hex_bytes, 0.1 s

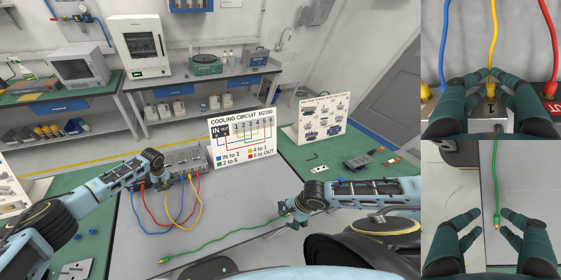R 330 655 188, 0 100 0, -28 0 96, 32, tips 19 -24 131, 19 24 131, -19 24 131, -19 -24 131. L -228 659 334, 0 100 0, -97 -1 -25, 1, tips 19 7 132, 19 -10 131, -19 -13 130, -19 13 130. Base. Camera 716, 0 71 70, 100 0 0

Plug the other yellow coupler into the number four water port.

800809802800800800B6E800800800800800800800800800800800800812800800800800800FFF8008008008008008008008008008008008008068007FE
